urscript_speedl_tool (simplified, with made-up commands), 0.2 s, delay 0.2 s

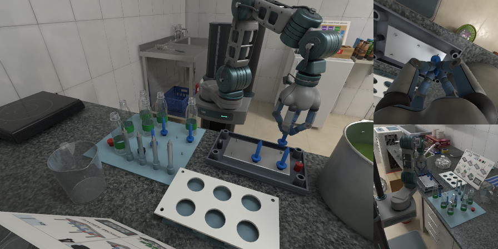R 341 345 507, -1 100 0, 73 1 -68, 6, tips 0 -12 157, 13 0 157, 0 13 157, -12 0 157. Base. Camera 484, 1 55 84, 100 -1 0

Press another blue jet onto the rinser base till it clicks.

speedl(in_tool([0.000, 0.002, 0.023, 0.00, 0.00, 0.00]), a=5)
rq_move(255)
set_thumb([0.000, 0.000, 0.000])
set_index([0.000, 0.000, 0.000])
set_middle([0.000, 0.000, 0.000])
set_ring([0.000, 0.000, 0.000])
set_base([0.000, 0.000, 0.00])
